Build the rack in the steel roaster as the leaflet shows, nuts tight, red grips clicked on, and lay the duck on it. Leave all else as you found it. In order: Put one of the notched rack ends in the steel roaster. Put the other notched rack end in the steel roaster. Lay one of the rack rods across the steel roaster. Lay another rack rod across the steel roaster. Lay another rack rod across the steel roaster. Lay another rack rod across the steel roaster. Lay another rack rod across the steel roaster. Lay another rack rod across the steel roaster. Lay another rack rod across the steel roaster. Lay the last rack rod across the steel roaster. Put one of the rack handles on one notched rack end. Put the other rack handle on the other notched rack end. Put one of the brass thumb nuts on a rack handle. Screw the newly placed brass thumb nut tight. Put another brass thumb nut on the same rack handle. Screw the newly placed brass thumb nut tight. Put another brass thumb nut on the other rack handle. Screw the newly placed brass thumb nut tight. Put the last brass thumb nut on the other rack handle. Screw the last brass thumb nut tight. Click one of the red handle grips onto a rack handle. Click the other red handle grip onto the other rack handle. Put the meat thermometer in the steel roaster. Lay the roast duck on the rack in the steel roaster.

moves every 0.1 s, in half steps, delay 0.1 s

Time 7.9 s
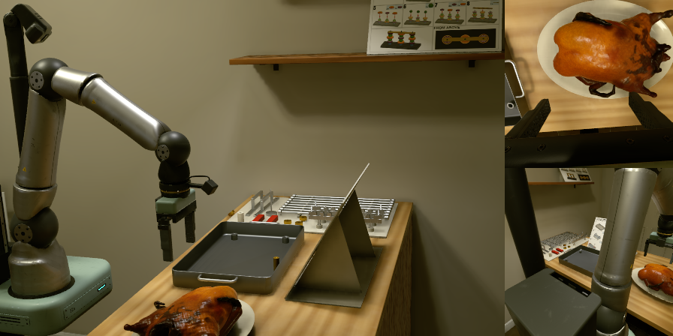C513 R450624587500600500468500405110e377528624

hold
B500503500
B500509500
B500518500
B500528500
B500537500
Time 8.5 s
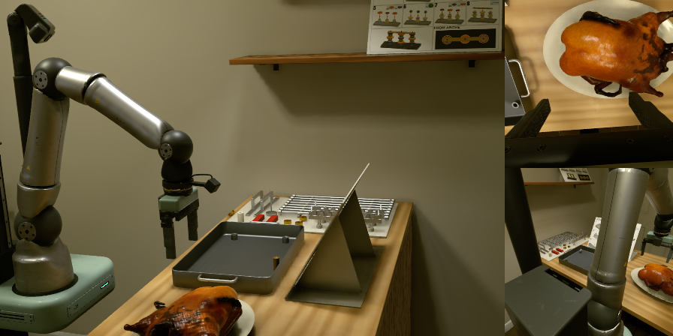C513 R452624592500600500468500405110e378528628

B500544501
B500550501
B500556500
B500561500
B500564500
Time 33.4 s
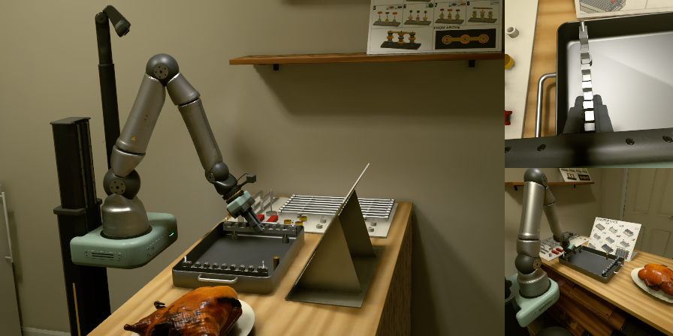C513 R498663728557580483471500404012e428533734

hold
hold
hold
R500490500
R500466500e462484500
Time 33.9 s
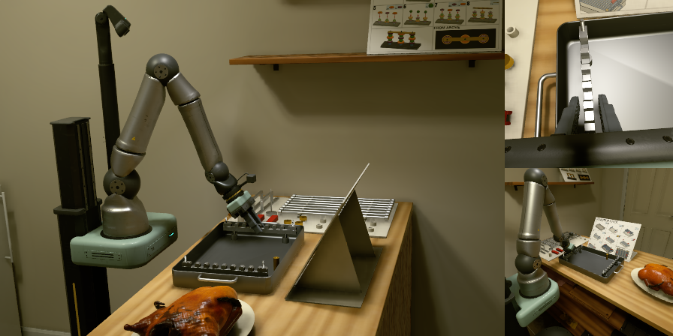C513 R498663728557581483471500404026e428533734

R500446500
R502440500
R504438503
R509444507500500502500
R521456518
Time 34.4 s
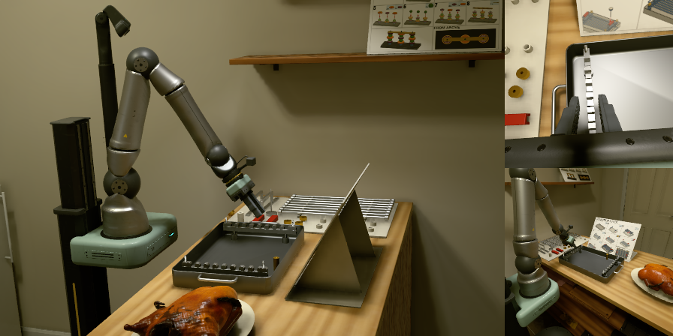C513 R498648729557580483471500404026e413528737

R532466525502500502500
R534470528501502504494
R548486540501502506500
R566506555503500507500
R575516561503500507500e578524506
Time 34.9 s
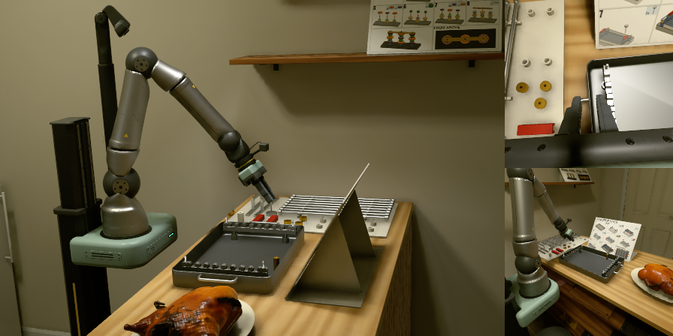C513 R509641738553583483470500404020e412528739

R575516561501502506500e580528505
R575518561501502506500
R575518563503500507500
R575516563503500507500
R575516561503500507500
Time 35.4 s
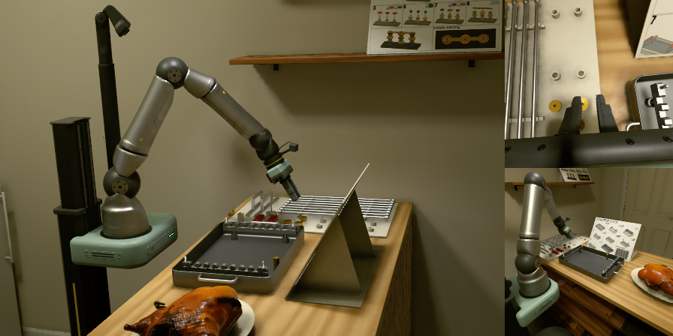C513 R531646755547587485469500405020e434536741

R575516563503500507500
R573516560501500506500
R570516556501500504500
R561514550503502505500
R547510538
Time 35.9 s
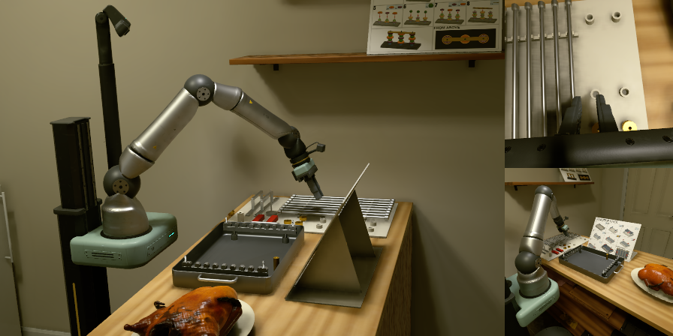C513 R551650771541590486469499405020e454551746

R532508525502500502500
R518502513
R506500503
hold
hold
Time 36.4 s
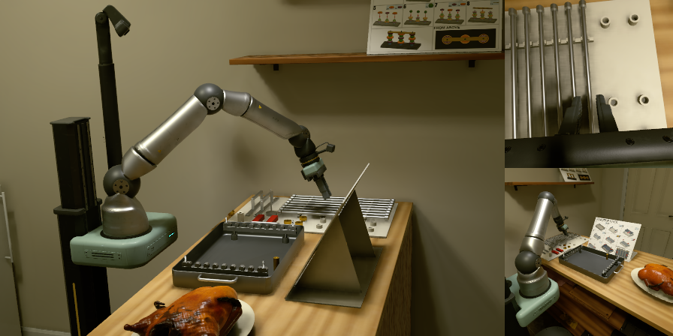C513 R557651776540591487468500405020e461558748

R509526497
R515550496
R517560497
R513554496498500498500
R507548497
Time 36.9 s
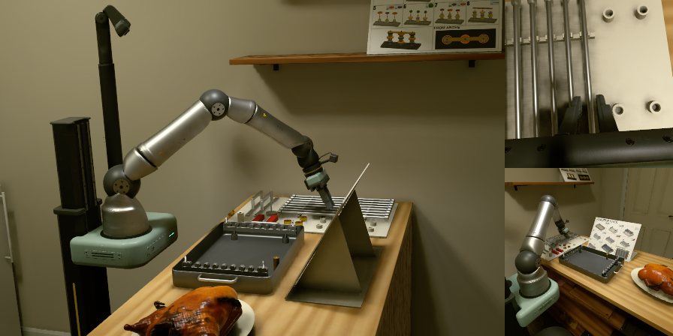C513 R560662776540591486468500405020e464563750

R502540500
R500522498
hold
hold
R500500500500500500480
